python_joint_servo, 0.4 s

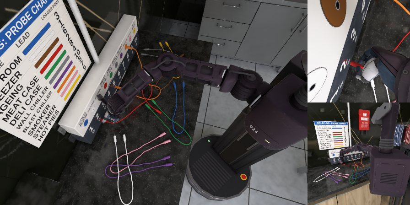R joints 91 64 -110 66 -98 56 -5, 567 -506 56, 80 -4 -60, -57 -34 -75, 0, tips 13 31 90, 15 49 92, 5 38 53, -8 36 47, -18 35 43. Torso joints 734. Base. Camera 580 -41 903, -28 -41 -87, -79 61 -3
arm.servo_j([1.584, 1.117, -1.919, 1.153, -1.714, 0.983, -0.082])
arm.gripper.move(0.000)
arm.move_thumb(0.013, 0.031, 0.090)
arm.move_index(0.015, 0.049, 0.092)
arm.move_middle(0.005, 0.038, 0.053)
arm.move_ring(-0.008, 0.036, 0.047)
arm.move_little(-0.018, 0.035, 0.043)
torso.move(0.734)
base.move(0.000, 0.000, 0.000)

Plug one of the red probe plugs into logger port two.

arm.servo_j([1.567, 1.082, -1.912, 1.072, -1.695, 0.977, -0.095])
arm.move_thumb(0.018, 0.050, 0.077)
arm.move_index(0.020, 0.029, 0.077)
arm.move_middle(0.005, 0.037, 0.053)
arm.move_ring(-0.009, 0.035, 0.047)
